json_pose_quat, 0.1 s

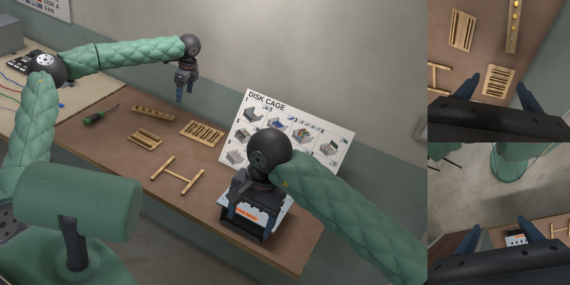R 361 -212 342, 0 0 -100, -4 100 0, 80. L 916 370 170, -1 0 -100, 99 16 -1, 80. Base. Camera -243 -411 1034, 70 37 -61, 55 -82 13
{"right": {"position": [0.361, -0.212, 0.342], "rotation": [0.002, 0.022, -1.000, -0.001], "gripper": 0.080}, "left": {"position": [0.916, 0.370, 0.170], "rotation": [0.001, -0.647, -0.763, 0.004], "gripper": 0.080}, "base": [0.000, 0.000, 0.000]}

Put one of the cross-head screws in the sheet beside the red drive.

{"right": {"position": [0.361, -0.211, 0.343]}, "left": {"position": [0.928, 0.419, 0.145], "rotation": [0.003, -0.578, -0.816, -0.002]}, "base": [0.000, 0.000, 0.001]}
